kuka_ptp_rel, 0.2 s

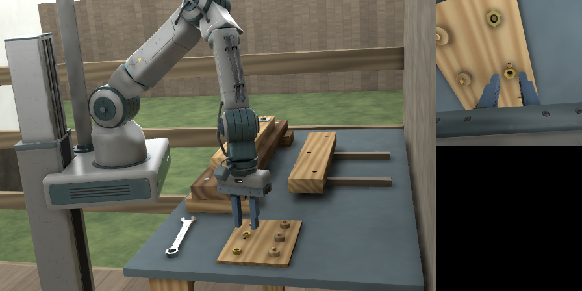R joints 16 47 -40 108 44 43 34, 399 -356 42, 0 1 -100, -90 43 1, 29. Torso joints 495. Base. Camera 402 -1550 553, -4 96 -27, 100 2 -8

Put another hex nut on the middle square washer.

PTP_REL {A1 -1.68, A2 1.72, A3 -2.45, A4 -0.05, A5 3.28, A6 1.13, A7 12.30}
